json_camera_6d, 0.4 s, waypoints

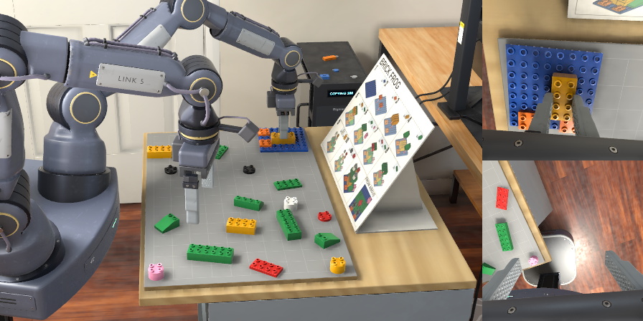R -71 66 1404, -1 87 49, -17 48 -86, 110. L 112 -78 2150, -1 87 49, 5 49 -87, 25. Base. Camera 1031, 1 -87 -49
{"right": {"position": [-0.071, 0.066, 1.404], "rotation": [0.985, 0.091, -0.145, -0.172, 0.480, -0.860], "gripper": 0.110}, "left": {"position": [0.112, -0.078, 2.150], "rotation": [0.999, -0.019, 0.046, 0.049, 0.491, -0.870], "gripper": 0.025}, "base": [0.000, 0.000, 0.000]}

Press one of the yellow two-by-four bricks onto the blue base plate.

{"right": {"position": [-0.069, 0.065, 1.405], "rotation": [0.985, 0.091, -0.146, -0.171, 0.480, -0.861], "gripper": 0.110}, "left": {"position": [0.113, -0.077, 2.150], "rotation": [0.999, -0.018, 0.042, 0.045, 0.489, -0.871], "gripper": 0.040}, "base": [0.000, 0.000, -0.001]}
